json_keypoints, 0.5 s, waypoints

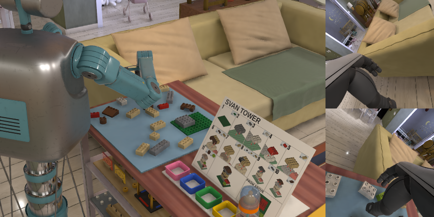R 593 -220 875, -1 0 -100, 91 41 -1, 56, tips 15 13 125, 21 83 126, 4 84 125. L 625 161 947, 0 0 -100, -100 0 0, 73, tips 15 -3 124, 21 -91 125, 4 -91 125. Base. Camera -1199 -839 1852, 83 23 -50, 27 -96 1
{"right": {"points": [593.9, -219.8, 995.4, 558.4, -235.7, 875.8, 627.2, -204.3, 875.1], "thumb": [15.2, 13.2, 124.5], "index": [21.1, 83.2, 125.7], "middle": [4.2, 84.5, 125.4]}, "left": {"points": [625.5, 160.9, 1066.9, 578.8, 161.4, 946.9, 672.1, 161.2, 946.8], "thumb": [15.1, -2.6, 124.3], "index": [21.0, -90.9, 125.1], "middle": [4.3, -90.8, 125.2]}, "base": [0.0, 0.0, 0.000]}

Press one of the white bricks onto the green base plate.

{"right": {"points": [611.0, -204.5, 978.8, 576.0, -223.3, 858.7, 646.7, -185.5, 858.9], "thumb": [15.3, 9.0, 124.5], "index": [21.1, 84.0, 125.7], "middle": [4.1, 84.0, 125.4]}, "left": {"points": [625.5, 161.0, 1066.8, 578.6, 161.4, 946.9, 672.0, 161.2, 946.8], "thumb": [15.3, -2.3, 124.3], "index": [20.9, -91.2, 125.1], "middle": [4.3, -90.7, 125.2]}}
